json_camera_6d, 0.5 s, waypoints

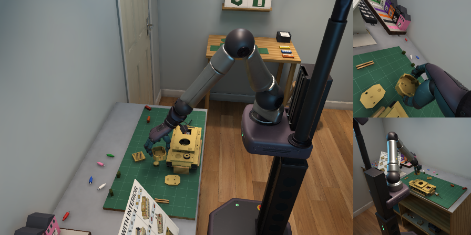R -77 149 1286, -1 82 57, -96 15 -23, 53, tips 15 13 124, 23 81 125, 6 82 125, -10 43 56, -22 42 51. Base. Camera 1010, 0 -82 -58
{"arm": {"position": [-0.077, 0.149, 1.286], "rotation": [0.271, 0.553, -0.787, -0.962, 0.149, -0.227], "gripper": 0.053, "thumb": [0.015, 0.013, 0.124], "index": [0.023, 0.081, 0.125], "middle": [0.006, 0.082, 0.125], "ring": [-0.010, 0.043, 0.056], "little": [-0.022, 0.042, 0.051]}, "base": [0.000, 0.000, 0.000]}

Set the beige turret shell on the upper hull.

{"arm": {"position": [0.015, 0.091, 1.369], "rotation": [-0.057, 0.575, -0.816, -0.998, -0.039, 0.042], "gripper": 0.038, "thumb": [0.015, 0.029, 0.122], "index": [0.023, 0.072, 0.124], "middle": [0.006, 0.074, 0.124], "ring": [-0.010, 0.043, 0.056], "little": [-0.021, 0.041, 0.051]}, "base": [0.000, 0.000, 0.000]}
